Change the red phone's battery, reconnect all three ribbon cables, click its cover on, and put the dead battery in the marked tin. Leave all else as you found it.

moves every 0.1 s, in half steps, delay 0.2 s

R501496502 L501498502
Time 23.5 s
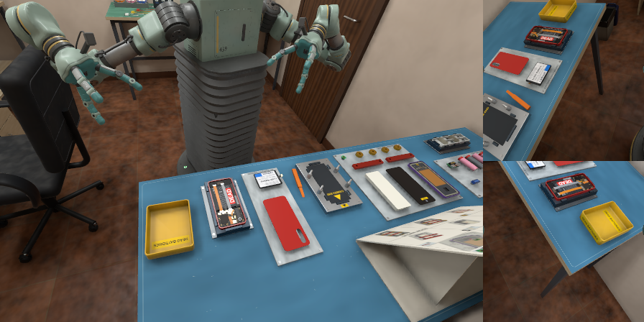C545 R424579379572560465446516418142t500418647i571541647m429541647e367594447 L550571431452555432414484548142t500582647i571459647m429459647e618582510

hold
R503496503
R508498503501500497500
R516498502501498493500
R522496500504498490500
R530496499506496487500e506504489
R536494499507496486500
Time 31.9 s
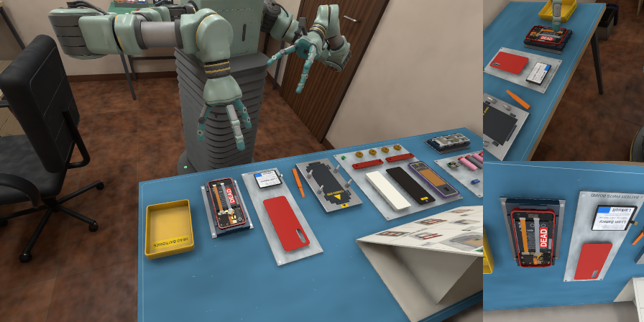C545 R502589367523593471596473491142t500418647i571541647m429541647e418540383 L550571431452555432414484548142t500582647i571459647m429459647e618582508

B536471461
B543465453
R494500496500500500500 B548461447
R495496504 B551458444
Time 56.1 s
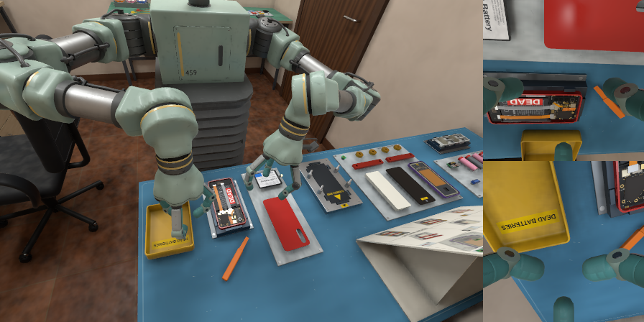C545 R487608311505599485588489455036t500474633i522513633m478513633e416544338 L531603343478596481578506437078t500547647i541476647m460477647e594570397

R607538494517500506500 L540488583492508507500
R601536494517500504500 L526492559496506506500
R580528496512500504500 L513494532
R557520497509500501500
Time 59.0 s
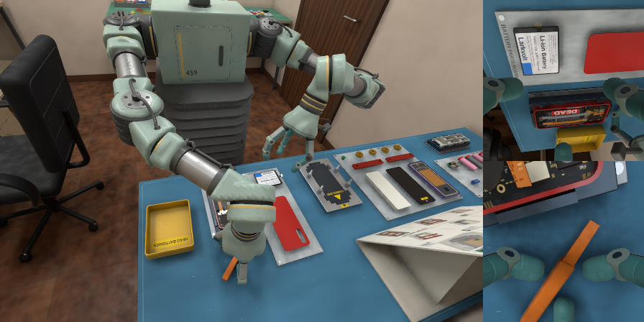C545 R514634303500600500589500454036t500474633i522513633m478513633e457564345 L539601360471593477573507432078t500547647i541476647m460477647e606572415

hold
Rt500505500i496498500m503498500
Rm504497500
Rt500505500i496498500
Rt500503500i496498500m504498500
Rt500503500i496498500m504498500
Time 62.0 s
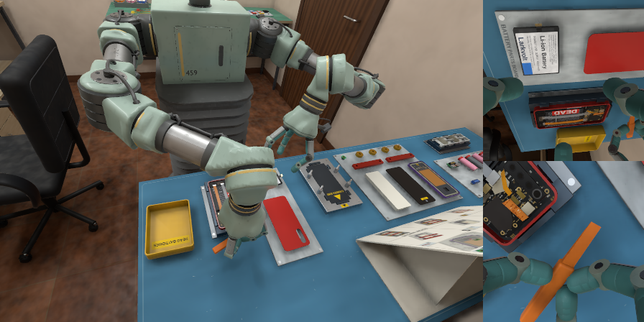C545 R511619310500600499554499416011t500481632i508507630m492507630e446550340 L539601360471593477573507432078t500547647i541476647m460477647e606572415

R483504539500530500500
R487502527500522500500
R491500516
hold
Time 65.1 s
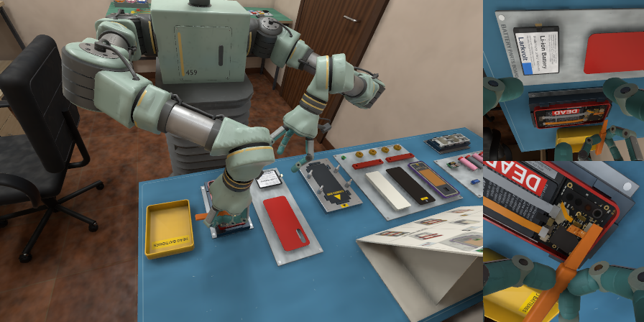C545 R499618322475597500529507404008t500485629i506509631m494509630e449541342 L539601360471593477573507432078t500547647i541476647m460477647e606572415

R475490508499502518500
R485494506499500509500
R493496503500500504500
hold
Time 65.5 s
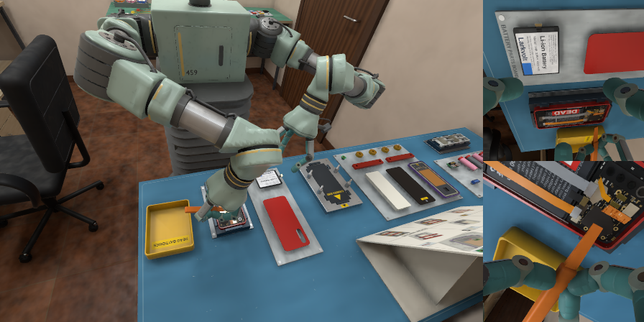C545 R493616323461592500526511404008t500485629i506509631m494509630e452538343 L539601360471593477573507432078t500547647i541476647m460477647e606572415

hold
hold
R497498503
hold
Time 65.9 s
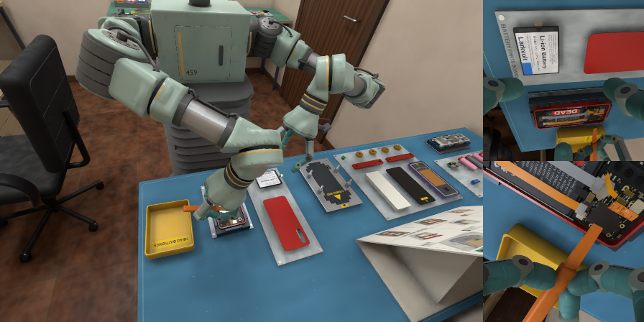C545 R492616323459591500526511404008t500485629i506509631m494509630e453538343 L539601360471593477573507432078t500547647i541476647m460477647e606572415

hold
R493498505497498499500
R488500509493496499500
R481504516485494495500
R472508526478492494500
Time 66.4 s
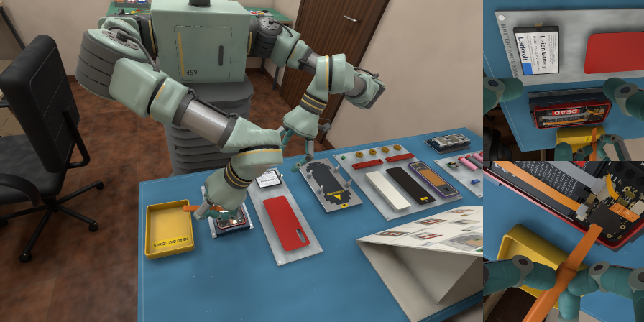C545 R492616323459591499527511404008t500485629i506509631m494509630e452538343 L539601360471593477573507432078t500547647i541476647m460477647e606572415

R465512531475490491500
R462516535473488491500
R468520528477490492500
R478522522484492493500
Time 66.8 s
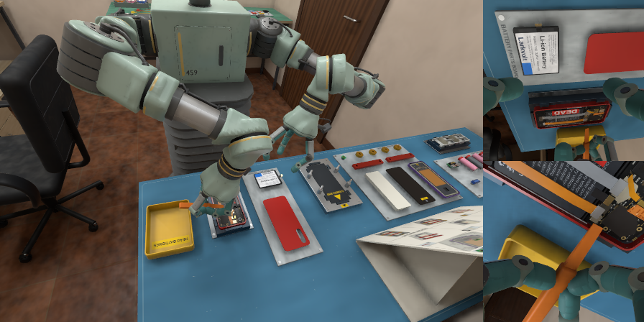C545 R488618327463592486531498405008t500485629i506509631m494509630e445534342 L539601360471593477573507432078t500547647i541476647m460477647e606572415

R487524512492496497500
R494520507
R497512503
R499504503
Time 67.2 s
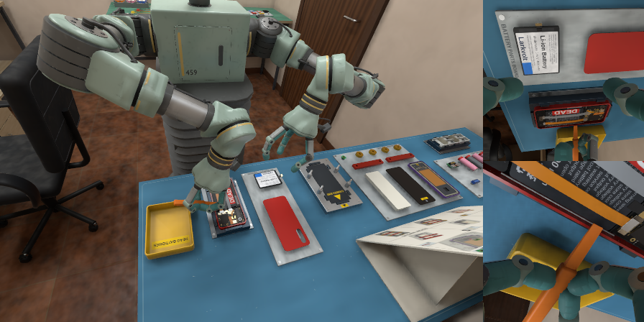C545 R485622330467591476535489407008t500485629i506509631m494509630e442535341 L539601360471593477573507432078t500547647i541476647m460477647e606572415

R501500504501500497500
R506500504502500495500
R513502506501500493500
R516502507503500490500
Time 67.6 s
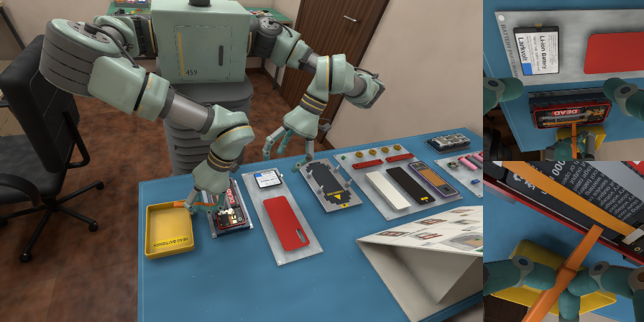C545 R485623330467591476535489407008t500485629i506509630m495509630e442536341 L539601360471593477573507432078t500547647i541476647m460477647e606572415

R516502509
R514502507503500492500
R510502504
R503500503
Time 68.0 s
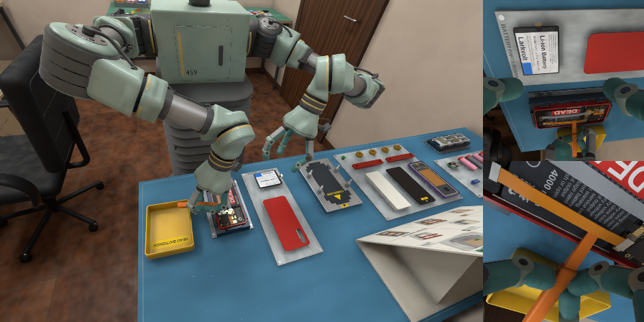C545 R488624331471593478535488407008t500485629i506509630m495509630e442537341 L539601360471593477573507432078t500547647i541476647m460477647e606572415

hold
hold
R496484501
R497468503
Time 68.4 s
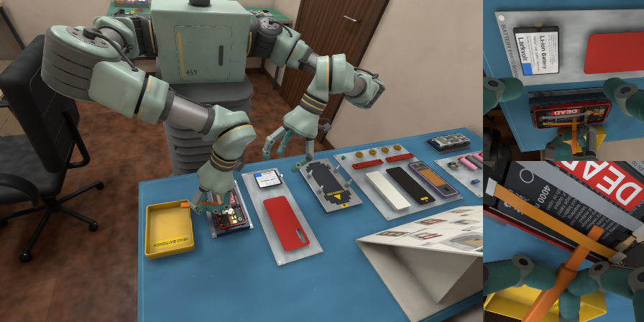C545 R489624331473594479534489407008t500485629i506509630m495509630e442538341 L539601360471593477573507433078t500547647i541476647m460477647e606572415

R496440510
R492422523
R486412540e484432515
R479418560e483432517
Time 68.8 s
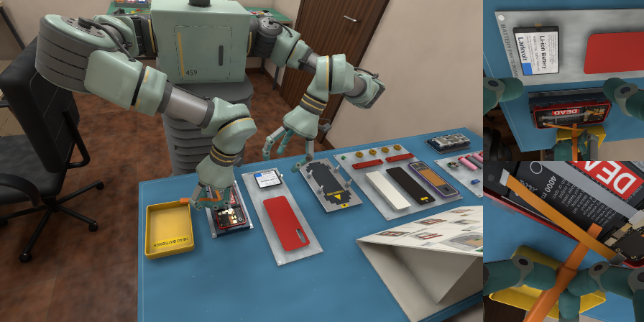C545 R489617332473594478535488407008t500485629i506509631m495509630e441531342 L539601360471593477573507432078t500547647i541476647m460477647e606572415

R473434578e486438519
R471454583e492448518
R474480571
R483500543499500503500
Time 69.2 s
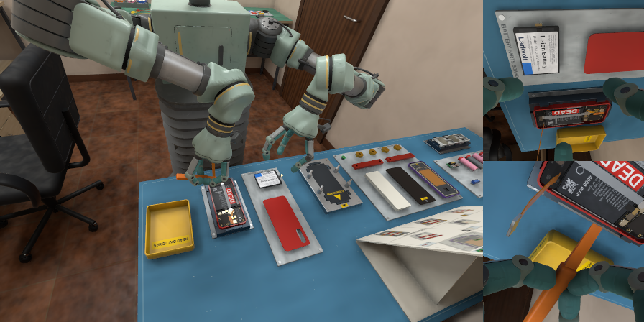C545 R485605344473594478535488407008t500485629i506509631m495509630e438520345 L539601360471593477573507432078t500547647i541476647m460477647e606572415

R504518490498500505500
R522530437497500508500
R534552413497500510500
R531568416
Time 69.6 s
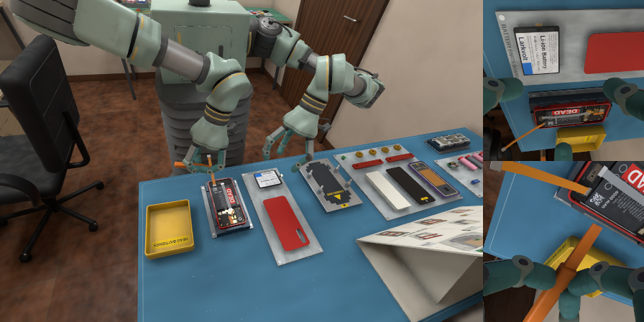C545 R485607345471593477535488407008t500485629i506509631m495509630e441520345 L539601360471593477573507433078t500547647i541476647m460477647e606572415

R523572439498500505500e532584483
R514566460
R507550480
R501534493498500501500
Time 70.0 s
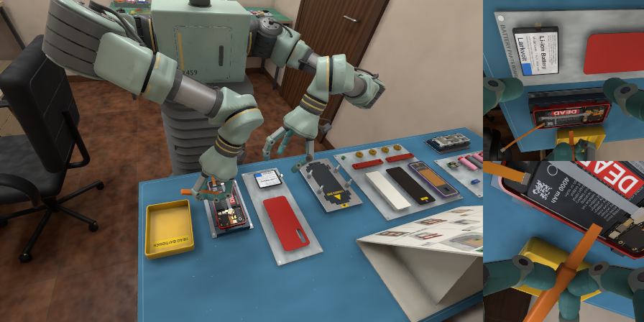C545 R490619333467592477535489407008t500485629i506509631m495509630e446532343 L539601360471593477573507432078t500547647i541476647m460477647e606572415

R500518500
hold
R503500503501500497500
R507500506502500495500
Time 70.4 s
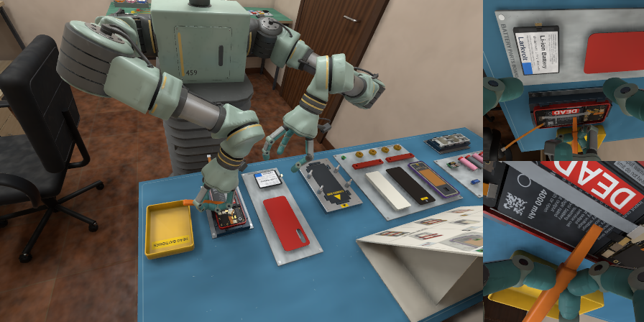C545 R490623332467591476535488407008t500485629i506509630m495509630e448536342 L539601360471593477573507432078t500547647i541476647m460477647e606572415

R513502506501500493500
R516502507503500492500
R516502509503500492500
R516500507503500492500
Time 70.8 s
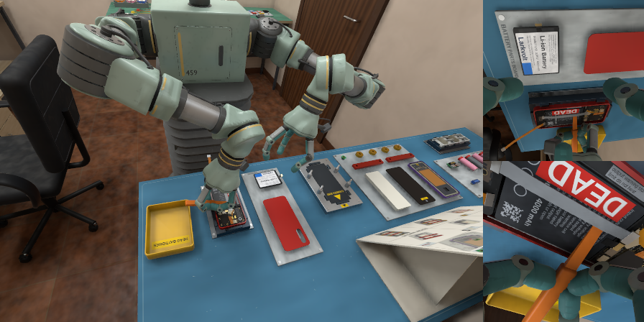C545 R492624332470592477535488407008t500485629i506509630m495509630e448537342 L539601360471593477573507432078t500547647i541476647m460477647e606572415

R509500505
hold
R499498503499500498500
hold
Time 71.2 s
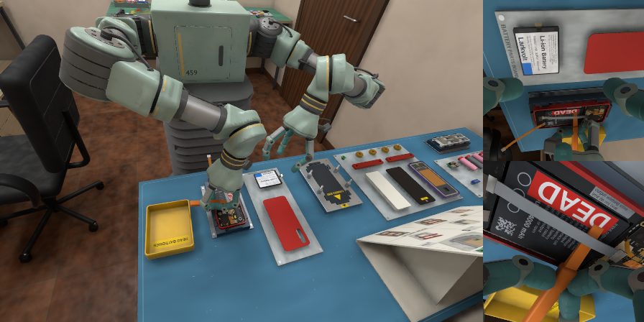C545 R495624333473594479534489407008t500485629i506509630m495509630e447538342 L539601360471593477573507432078t500547647i541476647m460477647e606572415

hold
hold
R496486501
R497470503
R495444509
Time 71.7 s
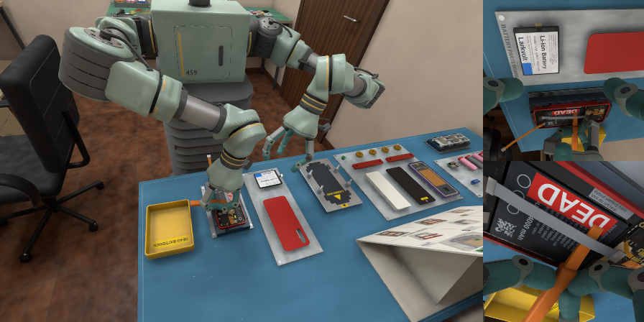C545 R495624333473594478534488407008t500485629i506509630m495509630e447538342 L539601360471593477573507432078t500547647i541476647m460477647e606572415

R493424520
R485414538
R481418555e487434516
R475434572
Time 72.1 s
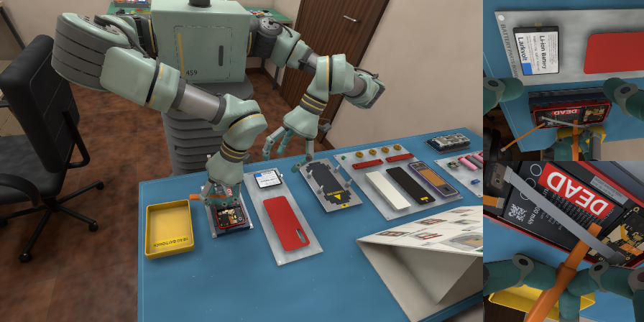C545 R494616335473594478534488407008t500485629i506509631m495509630e446529344 L539601360471593477573507432078t500547647i541476647m460477647e606572415

R471452583
R468474588501496502500
R472494580501492502500
R486504546499478503500
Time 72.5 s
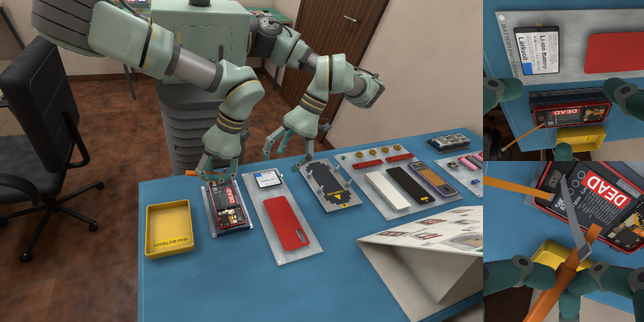C545 R490605346473594478534488407008t500485629i506509631m495509630e444518347 L539601360471593477573507432078t500547647i541476647m460477647e606572415

R500508504499466503500e498522490
R513508473499458503500e493536483
R516508459500454504500e487544479
R520506458497454503500e488542481
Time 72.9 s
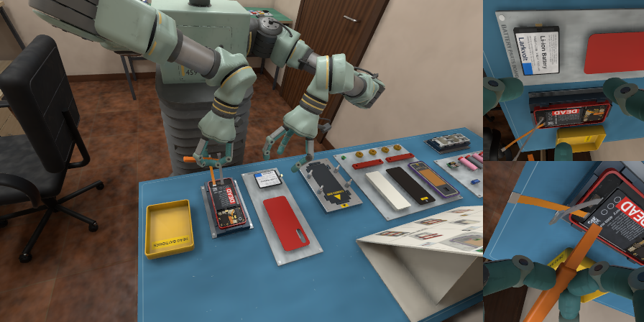C545 R489606353475593474547488412008t500485629i506509631m495509630e444519347 L539601360471593477573507432078t500547647i541476647m460477647e606572415

R520506460497452503500
R521506461495452504500
R521506461495452504500
R522506463494454502500
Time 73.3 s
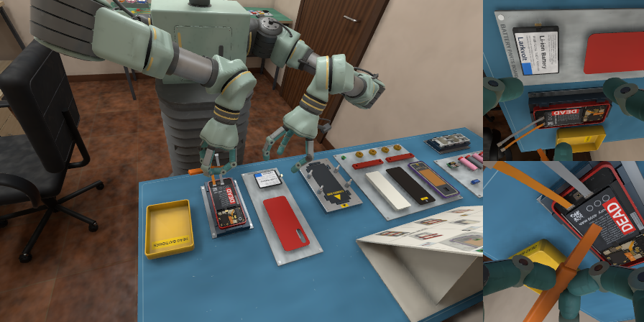C545 R492607346481593467569489428008t500485629i506509631m495509630e442525344 L539601360471593477573507432078t500547647i541476647m460477647e606572415

R522506463496454501500
R523506465496454501500
R523506467496452501500e476552484
R524506469494452502500e479556485
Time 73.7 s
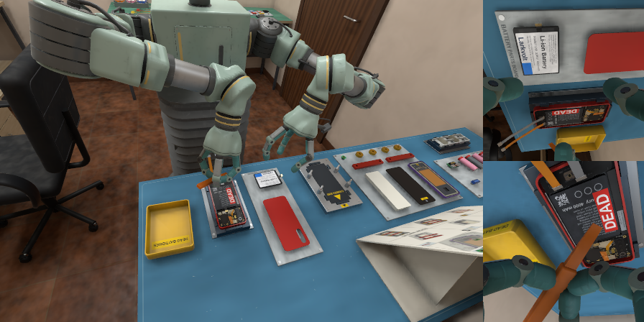C545 R497609339489591461586488450008t500485629i506509631m495509630e440532341 L539601360471593477573507432078t500547647i541476647m460477647e606572415

R525506471494452502500
R526506473496454500500
R526506473496454500500
R526506474496454500500
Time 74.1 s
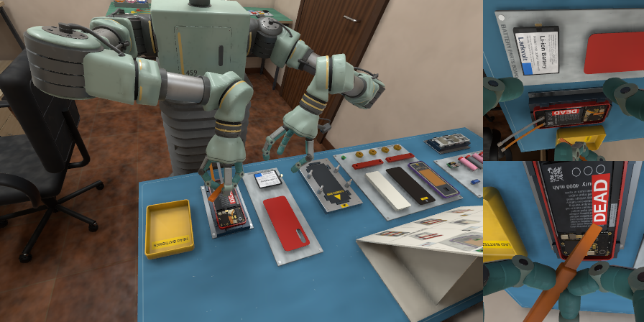C545 R502610333499590457596489476008t500485629i506509631m495509630e436540339 L539601360471593477573507432078t500547647i541476647m460477647e606572415

R525506475494452500500
R525506475496452500500
R525506477495452498500
R524506480495452498500
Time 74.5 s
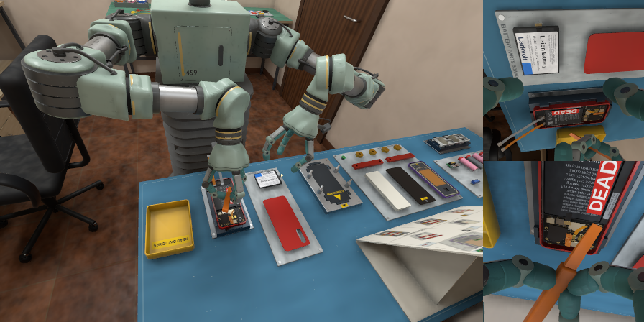C545 R507612329511589456599489503008t500485629i506509631m495509630e432548338 L539601360471593477573507432078t500547647i541476647m460477647e606572415

R523506482495452498500
R524508484495452498500
R522510485495454498500
R520518490493456499500
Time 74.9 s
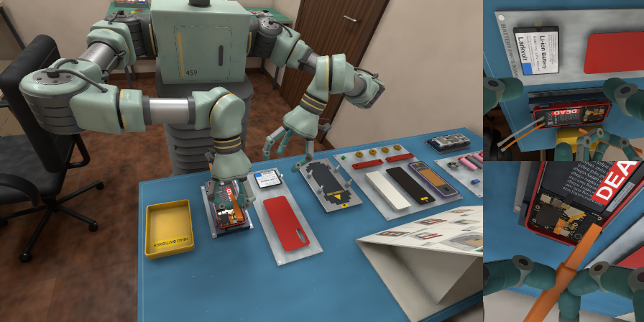C545 R511613325522588459596489527008t500485629i506509631m495509630e429554337 L539601360471593477573507432078t500547647i541476647m460477647e606572415

R516522496492460497500
R511522500494468496500
R505516502497478497500e486536503
R501508504497488499500e493526503
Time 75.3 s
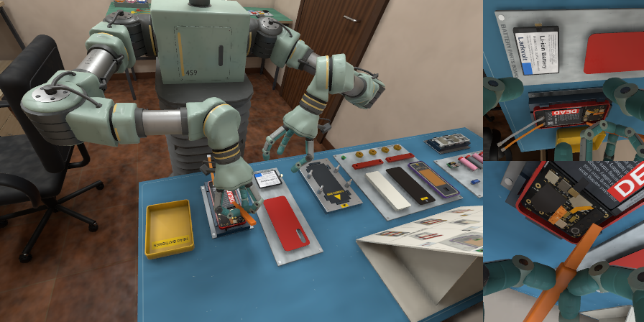C545 R515616323534587463584489553008t500485629i506509631m495509630e425562337 L539601360471593477573507432078t500547647i541476647m460477647e606572415

hold
hold
hold
R498504501501500497500
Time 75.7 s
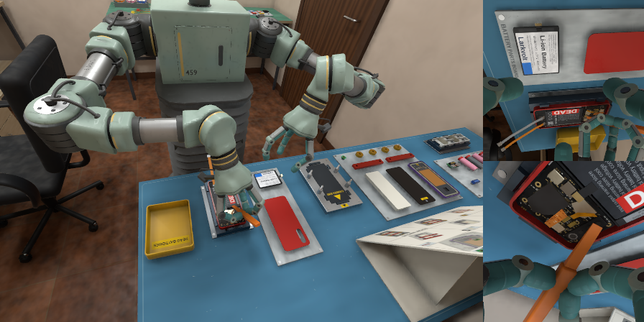C545 R516618323537586465580489559008t500485629i506509631m495509630e424565338 L539601360471593477573507432078t500547647i541476647m460477647e606572415

R498512501
R498518501502500495500
R496518501502500495500
R495514504500504496500
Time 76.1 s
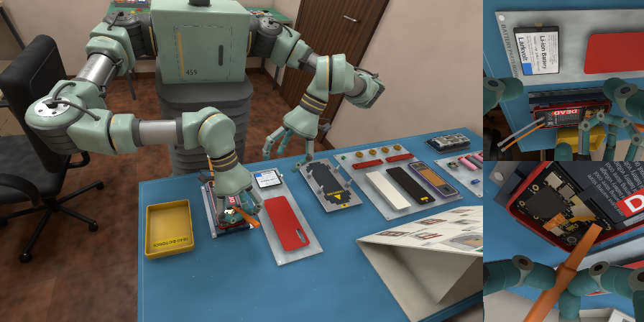C545 R516620323539586465580488559008t500485629i506509631m495509630e424567338 L539601360471593477573507432078t500547647i541476647m460477647e606572415

R492506507499508498500
R490500508497514499500
R488498509497520497500
R486494508489524494500
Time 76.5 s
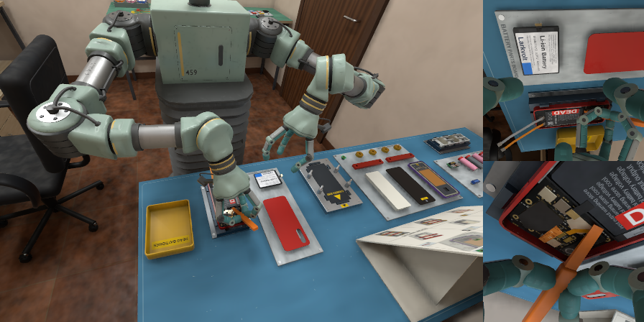C545 R516622324539585464582486556008t500485629i506509631m495509630e423569338 L539601360471593477573507432078t500547647i541476647m460477647e606572415

R484492509484528491500
R484490513476526488500
R486488514470522488500
R488488518464516486500
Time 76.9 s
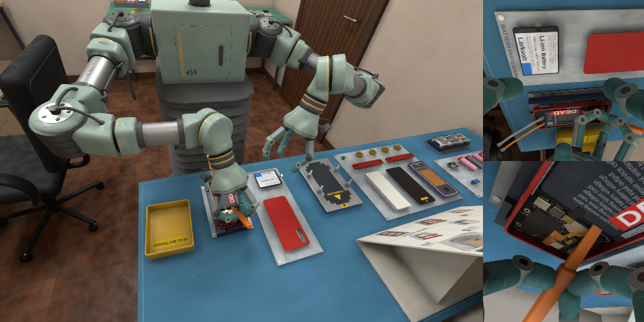C545 R514621324536580452589487545008t500485629i506509631m495509630e424570338 L539601360471593477573507432078t500547647i541476647m460477647e606572415

R490488519462510487500m523481470
R493490520464504486500
R492492518467502487500
R493494516475500491500
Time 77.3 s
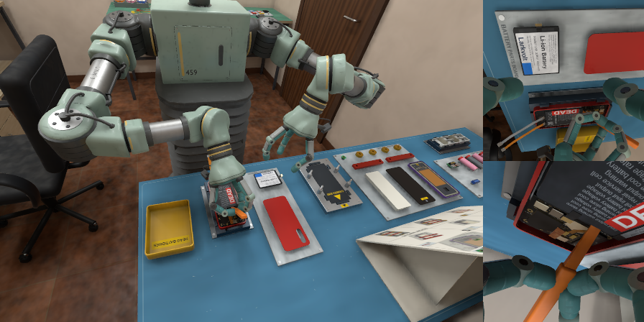C545 R512618325537565434591489540008t500485629i506509631m495509630e425574339 L539601360471593477573507432078t500547647i541476647m460477647e606572415

R494496513483500494500
R497498510490500497500
hold
hold
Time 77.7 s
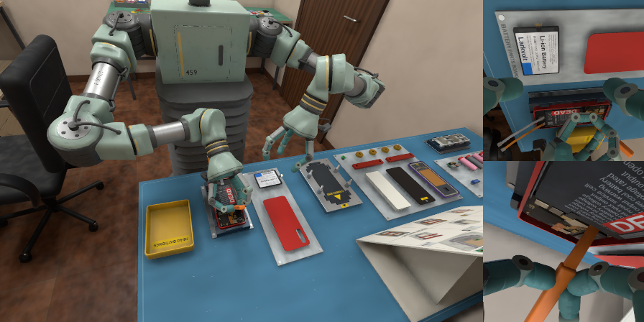C545 R512617326540555426590490542008t500485629i506509631m495509630e425579341 L539601360471593477573507432078t500547647i541476647m460477647e606572415

hold
R497502503505500502500
R498504501510500504500
R499508498520500507500
R500510494530500510500
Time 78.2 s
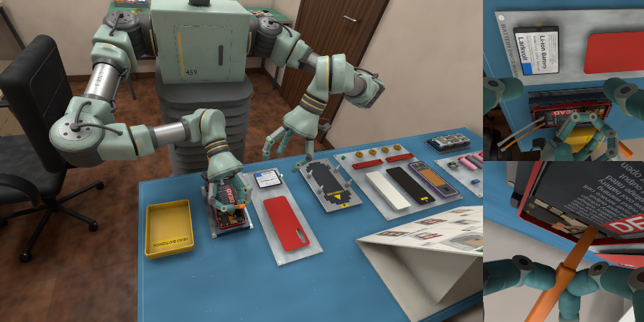C545 R512617327540555426590490542008t500485629i506509631m495509630e425578341 L539601360471593477573507432078t500547647i541476647m460477647e606572415

R501512493537500511500
R500514494539500512500
R500508496532500509500
R499506498522500506500
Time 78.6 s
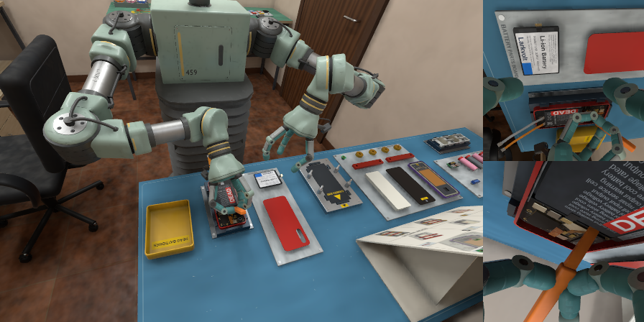C545 R512619325536568436591489540008t500485629i506509631m495509630e425573339 L539601360471593477573507432078t500547647i541476647m460477647e606572415

R499502503508500503500
R496498506496500500500
R496494510483500494500
R493492516472500490500e500520504
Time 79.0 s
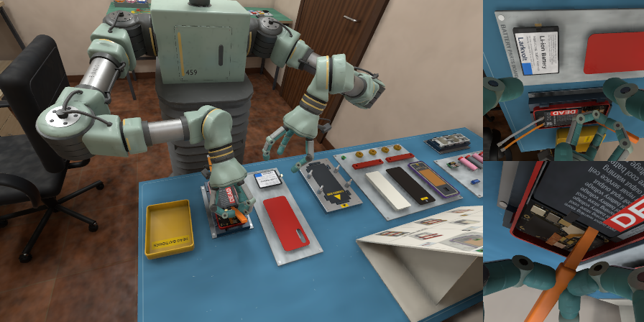C545 R512620325534576445591487539008t500485629i506509631m495509630e425571339 L539601360471593477573507432078t500547647i541476647m460477647e606572415

R494490517465500488500
R492490518463500489500
R494490517468500491500
R495492515477500492500
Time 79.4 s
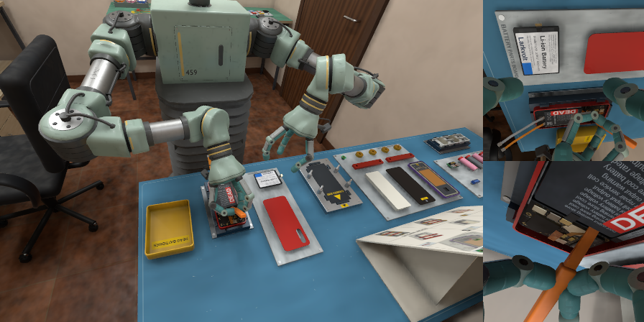C545 R512618326537565434591489540008t500485629i506509631m495509630e425575340 L539601360471593477573507432078t500547647i541476647m460477647e606572415

hold
hold
hold
hold
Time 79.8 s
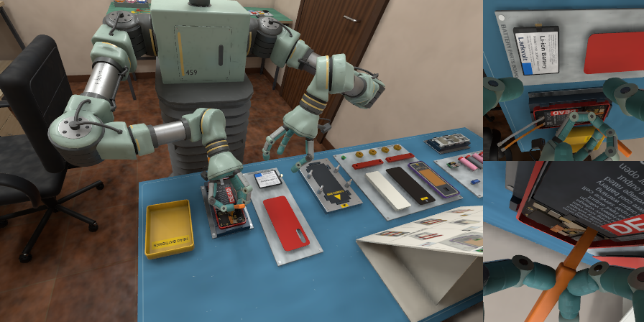C545 R512617327540555426590490542008t500485629i506509631m495509630e425578341 L539601360471593477573507432078t500547647i541476647m460477647e606572415

R499500503502500499500
R499502503504500500500
R498506501510500503500
R498508501515500505500
R498508501515500505500
